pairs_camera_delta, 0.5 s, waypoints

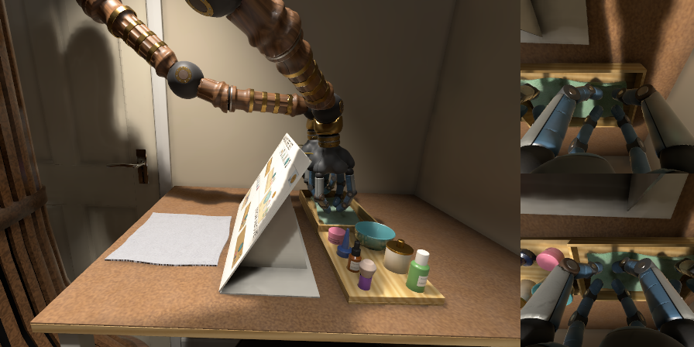R 214 93 745, 12 96 27, 69 -27 67, 31, tips 0 -25 179, 26 0 179, 0 26 179, -25 0 179. L 212 52 894, 12 96 27, -72 -11 69, 30, tips 0 25 179, 25 0 179, 0 -25 179, -25 0 179. Base. Camera 349, 4 -96 -27

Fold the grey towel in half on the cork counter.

R: position x=+51 y=-126 z=-46 rotation rx=+0.2 ry=+3.0 rz=-6.9 grip=-1 thumb thumb_x=+0 thumb_y=+0 thumb_z=+0 index index_x=-1 index_y=+0 index_z=+0 middle middle_x=+0 middle_y=+0 middle_z=+0 ring ring_x=+0 ring_y=+0 ring_z=+0 | L: position x=+53 y=-125 z=-46 rotation rx=-0.2 ry=+2.8 rz=-7.2 grip=-1 thumb thumb_x=+0 thumb_y=+1 thumb_z=+0 index index_x=+0 index_y=+0 index_z=+0 middle middle_x=+1 middle_y=+0 middle_z=+0 ring ring_x=+0 ring_y=+0 ring_z=+0 | base forward=+0 left=+0 turn_left=+0.0
